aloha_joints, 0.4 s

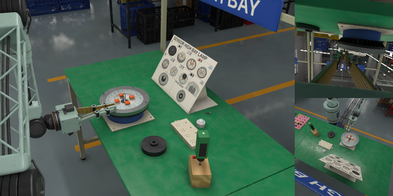R joints 11 55 137 -101 91 13, 522 -436 117, 0 -100 -3, 100 0 2, 9. Torso joints 34. Camera -592 -102 913, 76 -36 -54, -43 -90 -1
[0.197, 0.965, 2.394, -1.768, 1.587, 0.235, 0.05, 0.034]

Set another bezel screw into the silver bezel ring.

[0.197, 0.974, 2.392, -1.768, 1.587, 0.242, 0.00, 0.034]
